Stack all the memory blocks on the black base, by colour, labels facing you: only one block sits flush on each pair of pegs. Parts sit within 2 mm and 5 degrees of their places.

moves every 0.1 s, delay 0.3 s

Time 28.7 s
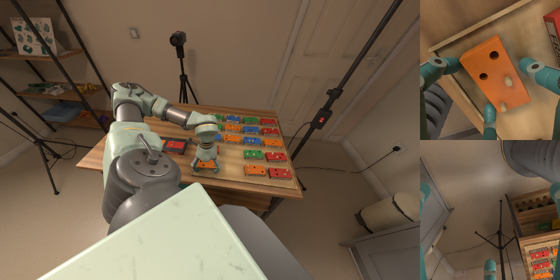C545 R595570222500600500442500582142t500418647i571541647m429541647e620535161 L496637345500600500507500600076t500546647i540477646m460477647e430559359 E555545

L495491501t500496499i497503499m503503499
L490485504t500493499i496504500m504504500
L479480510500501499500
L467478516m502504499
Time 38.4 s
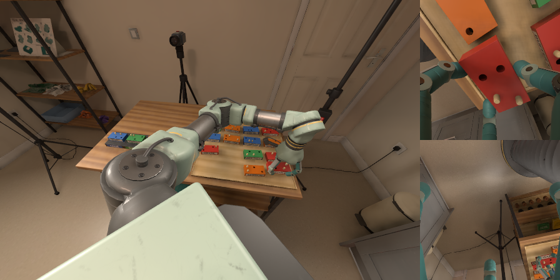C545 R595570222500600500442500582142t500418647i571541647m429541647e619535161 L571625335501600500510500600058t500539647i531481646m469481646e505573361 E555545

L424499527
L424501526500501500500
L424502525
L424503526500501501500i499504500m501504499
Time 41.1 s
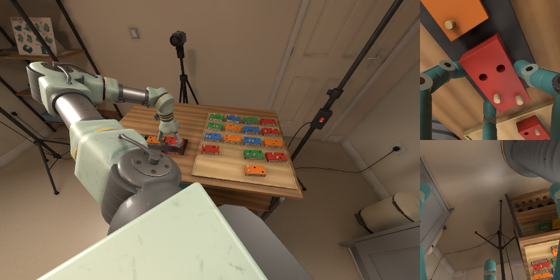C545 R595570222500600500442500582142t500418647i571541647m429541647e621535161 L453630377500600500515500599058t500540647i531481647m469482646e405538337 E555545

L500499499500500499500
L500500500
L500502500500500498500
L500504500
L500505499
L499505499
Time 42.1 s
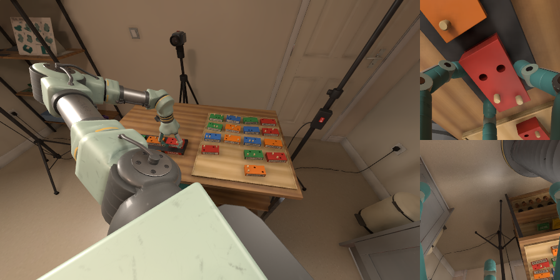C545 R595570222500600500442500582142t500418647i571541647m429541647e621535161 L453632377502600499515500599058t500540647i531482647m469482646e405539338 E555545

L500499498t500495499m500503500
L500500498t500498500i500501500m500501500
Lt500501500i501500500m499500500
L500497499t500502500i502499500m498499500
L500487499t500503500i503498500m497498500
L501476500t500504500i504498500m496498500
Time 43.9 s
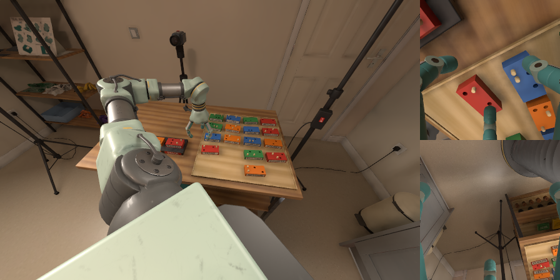C545 R595570222500600500442500582142t500418647i571541647m429541647e620535161 L491624388501600499514501599085t500551647i544475647m456475647e425553356 E555545

L512506503
hold
hold
hold
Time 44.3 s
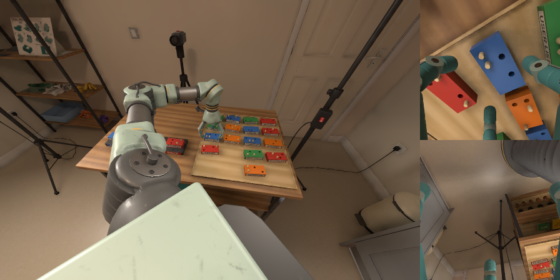C545 R595570222500600500442500582142t500418647i571541647m429541647e620535161 L503628392500600500513500599085t500551647i544475647m456475647e438562362 E555545

hold
L500508498t500496500i497502500m503502500
L499518498500500499500t500497500i496503500m504503500
L499523498i497502500m503502500
L499519499t500497500i496502500m504502500
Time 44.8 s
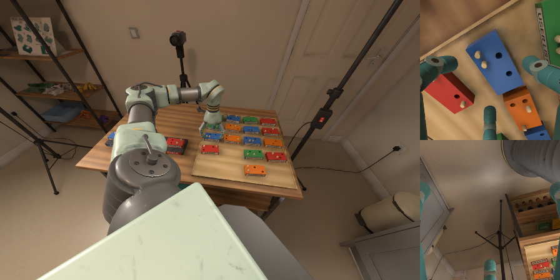C545 R595570222500600500442500582142t500418647i571541647m429541647e620535161 L503628392500600500513500599085t500551647i544475647m456475647e440562363 E555545

L500511499t500499500i500499500m501500500
Li501499500m500499500
Lm499499500
Li501500500
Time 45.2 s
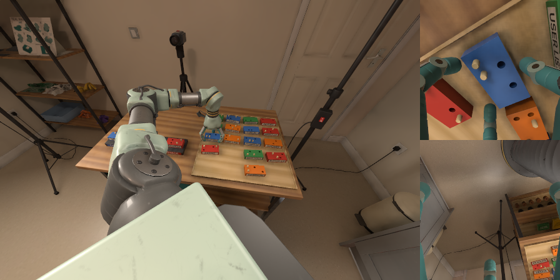C545 R595570222500600500442500582142t500418647i571541647m429541647e620535161 L503636392500600500513500599076t500547647i540477647m460477647e440564362 E555545

hold
Lt500496500i496502500m504502500
Lt500488500i490506500m510506500
Lt500488500i490506500m510506500
Lt500497499i497502499m503502499
L499497499t500496498i496503499m504503499
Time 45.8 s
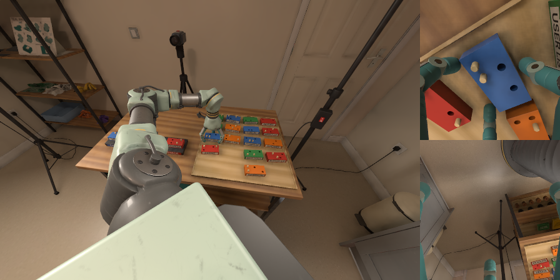C545 R595570222500600500442500582142t500418647i571541647m429541647e620535161 L503637392500600500513500599076t500546647i540477647m460477647e440565362 E555545

L495491499m503504499
L490484498t500493499i495505499m505505499
L478477498t500493499m504505499
L465474497i497504499m503504499
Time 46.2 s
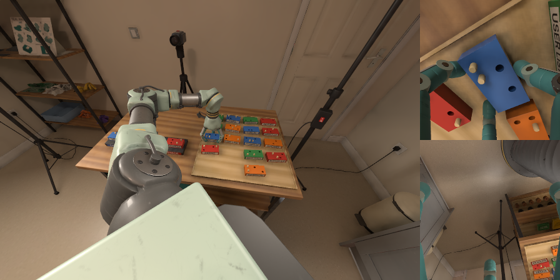C545 R595570222500600500442500582142t500418647i571541647m429541647e620535161 L503637392500600500513500599061t500539647i533480646m468480646e440565362 E555545

L448472498i498504499m502504499
L436473497500501500500
L428477497
L425481497
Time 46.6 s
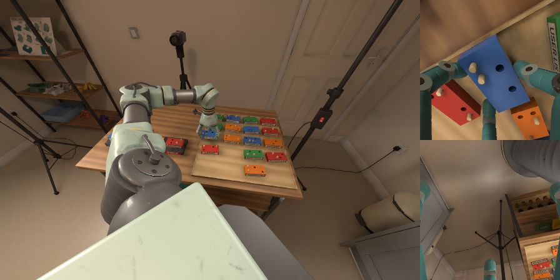C545 R595570222500600500442500582142t500418647i571541647m429541647e620535161 L497630392500600500513500599058t500539647i531481646m470481646e434560360 E555545

L424485497i499505500m501505500
L424488497
L423491497
L423493498e473479467
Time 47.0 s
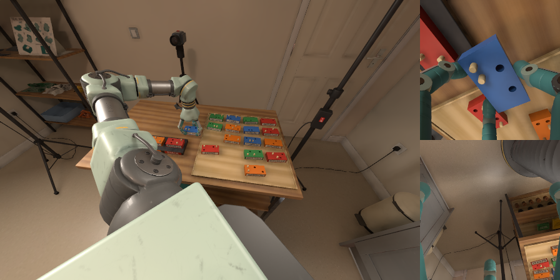C545 R595570222500600500442500582142t500418647i571541647m429541647e620535161 L473622392500600500514500599058t500539647i531481646m470481646e418547350 E555545

L423494497
L423496497
L423498497
L424499497
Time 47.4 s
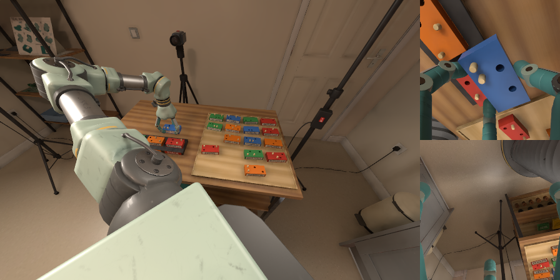C545 R595570222500600500442500582142t500418647i571541647m429541647e621535161 L446619391501600500514500599058t500539647i531481647m469481647e406535338 E555545

L423501497e488503484
L423502497501501501500e489508487
L423504497e491513492
L425504497
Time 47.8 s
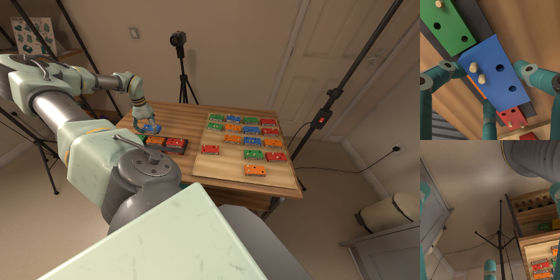C545 R595570222500600500442500582142t500418647i571541647m429541647e621535161 L418619390501600500514500599058t500539647i531481647m469481647e400532328 E555545

L433505497
L444505498
L458504498
L470503499
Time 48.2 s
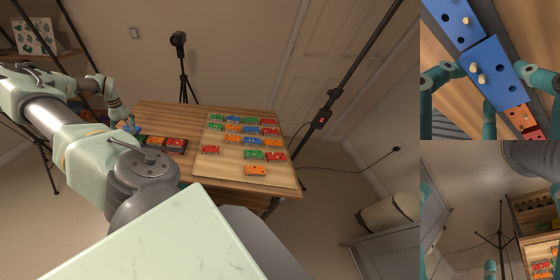C545 R595570222500600500442500582142t500418647i571541647m429541647e621535161 L391621390501600500515500599058t500539647i531481647m469481647e396536325 E555545

L483502499
hold
hold
hold
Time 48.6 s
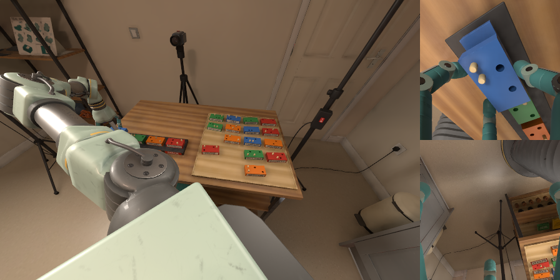C545 R596570222500600500442500582142t500418647i571541647m429541647e621535161 L374623389501600500515500599058t500539647i531481647m469481647e397541327 E555545

hold
L500500499499500500500
L500502500
L500504500
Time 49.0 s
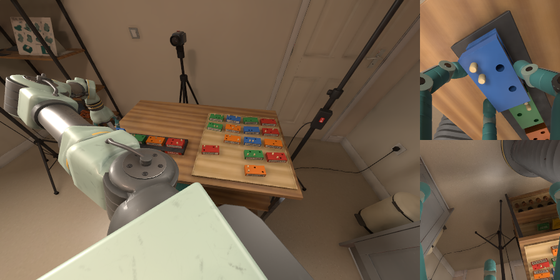C545 R596570222500600500442500582142t500418647i571541647m429541647e621535161 L372624390500600500515500599058t500539647i531481647m469481647e397542327 E555545

L500505499499500500500
L500505498
L500505498
L500504499
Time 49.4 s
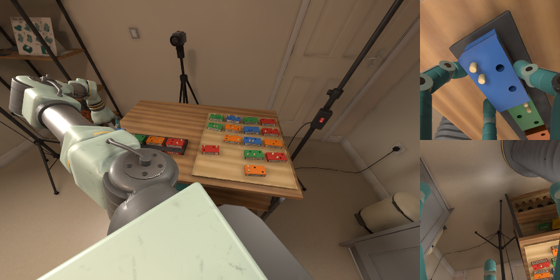C545 R596570222500600500442500582142t500418647i571541647m429541647e621535161 L372625390500600499515501599058t500539647i531481647m469481647e398543329 E555545

L500502499
hold
hold
L500500499t500497499i500502499m501502499
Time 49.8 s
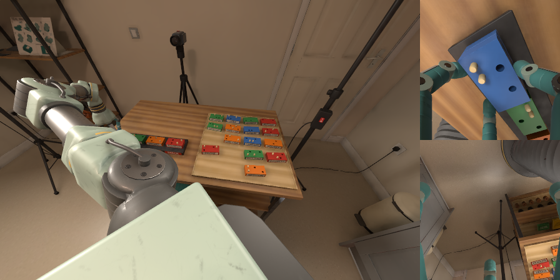C545 R596570222500600500442500582142t500418647i571541647m429541647e621535161 L372628390500600498515501599058t500539647i531481647m469481647e398545330 E555545

Lt500499500i499500500m500499500
Lt500501500i501499500m498499500
L500497499t500503500i503499500m497499500
L500486499t500504500i504499500m496499500
L501474499t500507500i509496500m491496500
L506463499t500509500i511495500m489495500
